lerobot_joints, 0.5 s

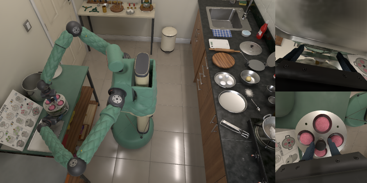R joints 145 -8 -135 99 -25 52 133, 641 212 931, 0 0 -100, -96 -27 0, 44. L joints 107 76 -119 118 145 -47 104, 639 295 807, 3 -85 -53, 100 4 0, 110. Torso joints 454. Base. Camera -199 1069 2274, 7 -60 -80, -100 -9 -2
{"right_j1.pos": 144.7, "right_j2.pos": -8.2, "right_j3.pos": -134.7, "right_j4.pos": 98.9, "right_j5.pos": -24.9, "right_j6.pos": 52.3, "right_j7.pos": 132.8, "right_grip.pos": 40, "left_j1.pos": 107.2, "left_j2.pos": 75.5, "left_j3.pos": -118.7, "left_j4.pos": 117.5, "left_j5.pos": 145.2, "left_j6.pos": -47.0, "left_j7.pos": 103.6, "left_grip.pos": 100, "t1.pos": 453.6, "forward.pos": 0.0, "left.pos": 0.0, "turn_left.pos": 0.0}

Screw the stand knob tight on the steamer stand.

{"right_j1.pos": 134.0, "right_j2.pos": 0.6, "right_j3.pos": -122.4, "right_j4.pos": 99.1, "right_j5.pos": -45.0, "right_j6.pos": 60.4, "right_j7.pos": 86.9, "right_grip.pos": 40, "left_j1.pos": 107.2, "left_j2.pos": 75.6, "left_j3.pos": -118.6, "left_j4.pos": 117.6, "left_j5.pos": 145.2, "left_j6.pos": -47.0, "left_j7.pos": 103.5, "left_grip.pos": 100, "t1.pos": 453.3, "forward.pos": 0.0, "left.pos": 0.0, "turn_left.pos": 0.0}
